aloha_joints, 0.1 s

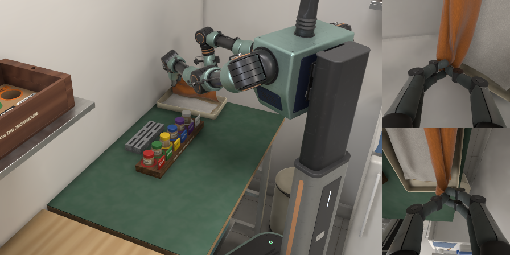R joints 62 -14 29 -9 -107 70, 613 -116 112, -25 -9 -96, 52 -85 -5, 0, tips 0 -3 142, 12 7 146, -12 4 144. L joints 55 -12 32 22 -54 -54, 765 -4 104, 47 -49 -74, -41 62 -67, 0, tips 0 7 142, 12 -4 145, -12 -6 144. Torso joints 751. Base. Camera -840 1192 1106, 66 -53 -54, -62 -79 2
[0.958, -0.213, 0.552, 0.386, -0.943, -0.944, 0.00, 0.000, 0.007, 0.142, 0.012, -0.004, 0.145, -0.012, -0.006, 0.144, 1.083, -0.238, 0.503, -0.152, -1.865, 1.217, 0.00, 0.000, -0.003, 0.142, 0.012, 0.007, 0.146, -0.012, 0.004, 0.144, 0.751, 0.000, 0.000, 0.000]

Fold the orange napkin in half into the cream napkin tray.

[0.954, -0.210, 0.566, 0.372, -0.964, -0.946, 0.00, 0.000, -0.008, 0.134, 0.012, 0.010, 0.138, -0.012, 0.005, 0.139, 1.055, -0.239, 0.550, -0.142, -1.878, 1.212, 0.00, 0.000, 0.011, 0.133, 0.012, -0.008, 0.138, -0.012, -0.007, 0.138, 0.751, 0.000, 0.000, 0.000]
